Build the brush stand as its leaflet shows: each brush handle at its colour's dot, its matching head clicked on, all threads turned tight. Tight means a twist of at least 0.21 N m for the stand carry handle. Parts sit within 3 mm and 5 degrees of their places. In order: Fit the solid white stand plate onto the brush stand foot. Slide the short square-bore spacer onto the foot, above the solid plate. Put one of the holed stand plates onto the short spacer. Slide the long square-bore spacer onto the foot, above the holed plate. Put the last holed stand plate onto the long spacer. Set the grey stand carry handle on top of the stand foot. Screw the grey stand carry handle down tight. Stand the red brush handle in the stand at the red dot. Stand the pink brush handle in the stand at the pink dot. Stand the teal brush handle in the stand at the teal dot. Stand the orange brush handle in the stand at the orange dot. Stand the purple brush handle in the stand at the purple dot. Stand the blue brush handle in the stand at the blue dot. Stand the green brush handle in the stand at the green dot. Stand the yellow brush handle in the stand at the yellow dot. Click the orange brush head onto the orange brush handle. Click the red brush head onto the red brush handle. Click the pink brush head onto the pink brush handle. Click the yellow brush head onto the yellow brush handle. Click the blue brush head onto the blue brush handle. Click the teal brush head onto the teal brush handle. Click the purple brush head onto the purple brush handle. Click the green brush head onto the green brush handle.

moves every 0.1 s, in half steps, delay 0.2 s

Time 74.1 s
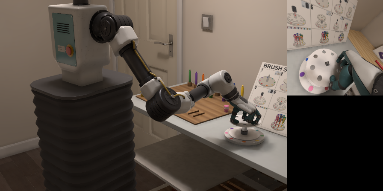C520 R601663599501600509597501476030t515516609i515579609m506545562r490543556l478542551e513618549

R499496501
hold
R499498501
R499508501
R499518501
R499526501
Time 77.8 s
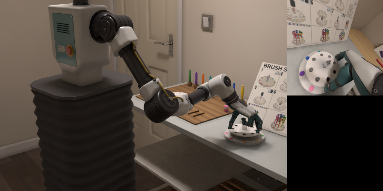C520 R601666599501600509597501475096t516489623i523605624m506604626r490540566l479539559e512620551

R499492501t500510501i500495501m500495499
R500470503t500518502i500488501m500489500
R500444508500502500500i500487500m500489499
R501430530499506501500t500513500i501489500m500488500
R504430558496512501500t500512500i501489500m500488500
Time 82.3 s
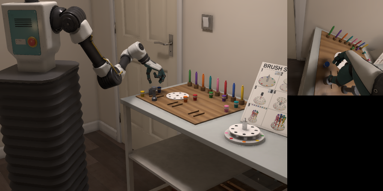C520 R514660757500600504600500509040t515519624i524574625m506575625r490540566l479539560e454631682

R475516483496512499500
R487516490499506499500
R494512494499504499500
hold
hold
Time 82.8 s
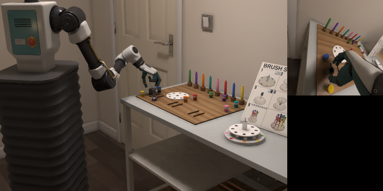C520 R509664753502600500600498499040t515519624i524574625m506575625r490540566l479539560e449633682

hold
hold
hold
R497496503
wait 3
R497512500
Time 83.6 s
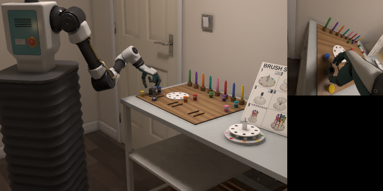C520 R508664754502600500600498499040t515519624i524574625m506575625r490540566l479539560e448633682

R499526499
R497528497
R497522497
R497510500
hold
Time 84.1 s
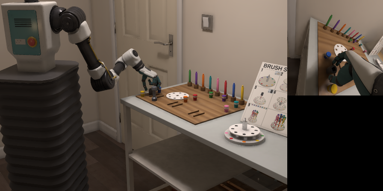C520 R508670753502600500600498499040t515519624i524574625m506575625r490540566l479539560e447634682

hold
hold
Rt500506500i500495500m500495500
hold
Ri500495500
Rt500504500i500495500m500495500
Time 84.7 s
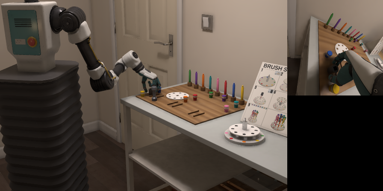C520 R508671753502600500600498499033t515523624i524571625m506571625r490540566l479539560e447634682

Rt500504500i500495500
Rt500504500i500495500m500495500
Rt500499500i500499500m500495500
R499494499t500504499i500498499m500499499
R501474499t501513496i499495498m500496498r500500498l500500498
R510452496500498500500t501521494i499491498m500494497r500500497
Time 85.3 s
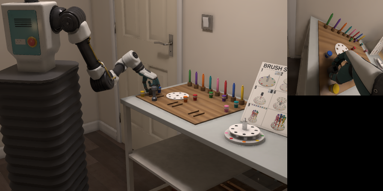C520 R508671753502600500600498499025t515525625i524566626m506565626r490540566l479539560e447634682

R542452489500496500500i499491498r500500497l501500497
R575464479500492500500m500492497r500500497
R592474473500492500500i498490497r500500497l501501498
R593480472500492500500t502518495m499491497r500500497l500500498
R593482472500490500500t502519494i498489497r500500497l500500498
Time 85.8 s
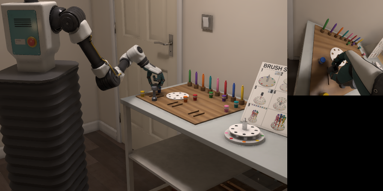C520 R520662750502600500600498503022t515529624i524565625m506566625r490540562l479539557e461628677

R592480473500490500500t502520494r500500497l500500498
R593480472500490500500l500501498
R592480473501492499500r500501498l500501498
R582482478501492499500
R564484482500494497500
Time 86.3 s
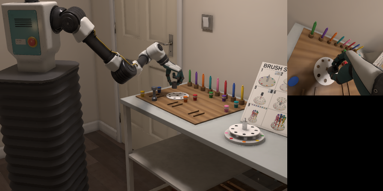C520 R546658742501600500599499512022t515529624i524565625m505565625r490540559l479540553e478616671

R534490489r500501499l500501498
R510494496
R499496499500500500500
Rm500491496r499501499
hold
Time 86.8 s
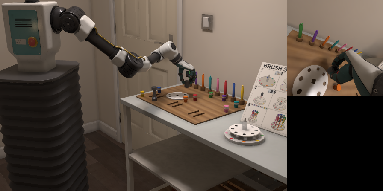C520 R558656739502600500599498516021t515529624i524565625m505565625r490542557l478542551e482612671

B500500499
B500497493
B499492480
B498486466
B498480453
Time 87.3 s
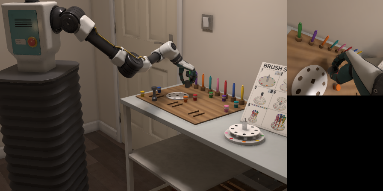C520 R560656736502600500599498514021t515529624i524565625m505565625r490542556l478542551e483612668

B497476442
B496473434
B495472430
B495471428
B496471429
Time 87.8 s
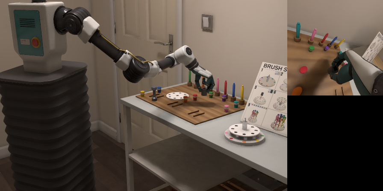C520 R580656691501600500600499493021t515529624i524565625m505565625r490542556l478542551e491612638

B496473433
B496476441
B497480450
B498485462
B499490475
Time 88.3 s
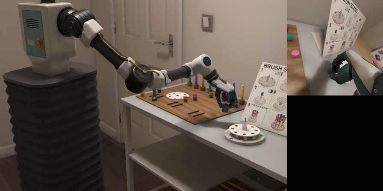C520 R591656632501600500595499468021t515529624i524565625m505565625r490542556l478542551e491612605

R496494504 B500496489
hold
hold
hold
hold
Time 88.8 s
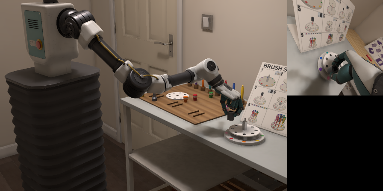C520 R591656618502600500593498463021t515529624i524565625m505565625r490542556l478542551e490612599

hold
hold
hold
hold
R497476500
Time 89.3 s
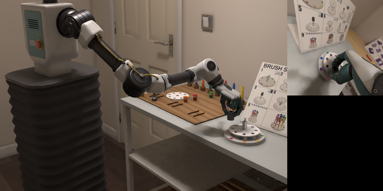C520 R591656618501600500593499463021t515529624i524565625m505565625r490542556l478542551e491612599

R501458496
R518452482501494499500
R537460469503490497500
R545476460503488497500
R544496462503488497500
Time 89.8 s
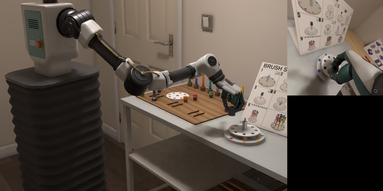C520 R594648615502600500594498465021t515529624i524565625m505565625r490542556l478542551e494607596

R533506470503492497500
R517508483501496499500
R506504494
hold
Rt501519494i498488496m501492497r500501499
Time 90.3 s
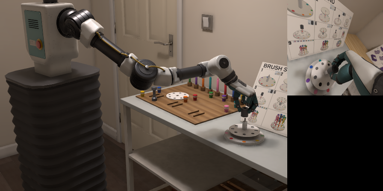C520 R603649608503600503596498472021t515529624i524565625m505565625r490542556l478542551e498604598

hold
hold
hold
hold
hold
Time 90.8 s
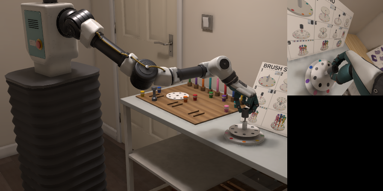C520 R603649608503600502596497472022t515528624i523565625m507565625r490543556l478542550e498604599

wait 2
R497500500499502499500
R497502497499504499500
R499504499
R497504500
R496504501
R497504500
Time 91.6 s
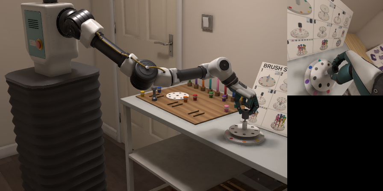C520 R604651607504600502596497471022t515528624i523565625m507565625r490543556l478542550e497605600

R497506500t503520494
R497506500
R497506500
R496504501
R496506501
